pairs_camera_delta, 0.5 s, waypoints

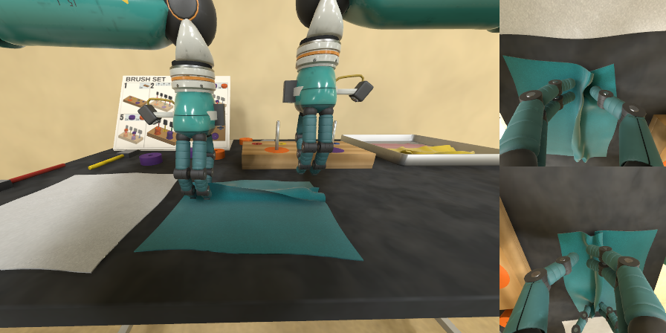R 100 -5 296, 1 95 32, -3 32 -95, 10, tips 0 -14 146, 12 13 147, -12 13 146. L -81 32 289, -1 94 33, 5 -33 94, 22, tips 0 20 146, 12 -19 146, -12 -19 147. Base. Head 0 20. Camera 155, 0 -94 -34

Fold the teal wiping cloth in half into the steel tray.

R: position x=+1 y=-2 z=+9 rotation rx=+11.4 ry=+0.0 rz=+0.0 grip=+1 thumb thumb_x=+0 thumb_y=+0 thumb_z=+0 index index_x=+0 index_y=+0 index_z=+0 middle middle_x=+0 middle_y=+0 middle_z=+0 | L: position x=+0 y=-16 z=-5 rotation rx=+0.3 ry=+0.0 rz=+0.0 grip=-1 thumb thumb_x=+0 thumb_y=+0 thumb_z=+0 index index_x=+0 index_y=+0 index_z=+0 middle middle_x=+0 middle_y=+0 middle_z=+0 | base forward=+0 left=+0 turn_left=+0.0
